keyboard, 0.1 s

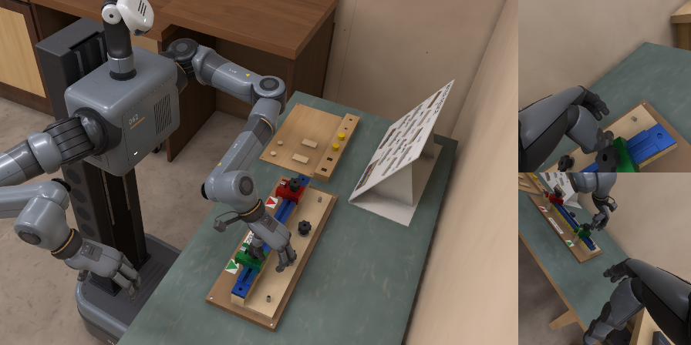R -270 998 663, -1 100 0, 100 1 -9, 96, tips 17 -13 122, 29 106 123, 6 107 125, -18 107 121. L 86 1065 778, 0 100 0, -91 0 41, 32, tips 15 -29 122, 26 -77 125, 6 -77 125, -13 -40 67. Camera 1179, 4 70 71, 100 -6 0

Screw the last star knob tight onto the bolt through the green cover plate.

L> a8 w8 q3 z11 thumb 1 2 0
